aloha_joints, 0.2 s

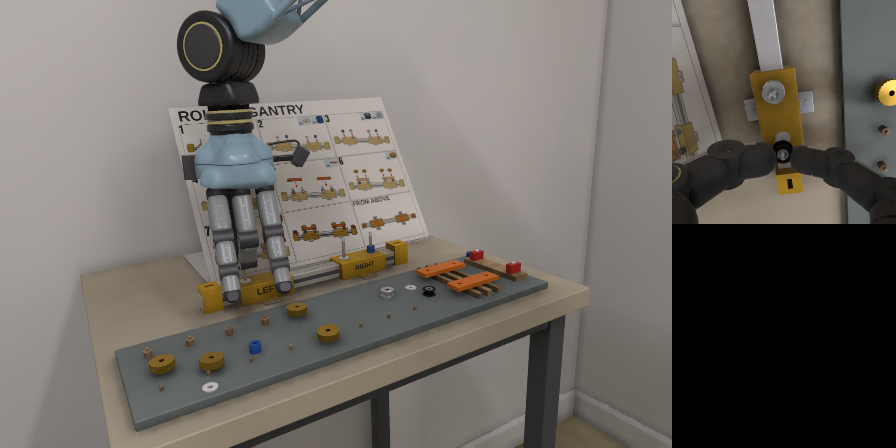R joints 33 67 20 60 -22 57 -130, 861 -339 58, 0 1 -100, -48 88 1, 10, tips 0 -18 158, 30 111 168, 0 15 160, -30 113 166. Torso joints 621. Camera 618 261 272, 18 -95 -26, -98 -17 -5
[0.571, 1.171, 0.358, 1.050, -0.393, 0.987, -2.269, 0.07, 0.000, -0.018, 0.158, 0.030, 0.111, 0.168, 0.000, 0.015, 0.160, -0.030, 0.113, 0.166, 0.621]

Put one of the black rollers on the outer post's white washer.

[0.570, 1.184, 0.355, 1.048, -0.395, 0.975, -2.269, 0.00, 0.000, -0.017, 0.157, 0.030, 0.117, 0.163, 0.000, 0.012, 0.158, -0.030, 0.114, 0.166, 0.621]
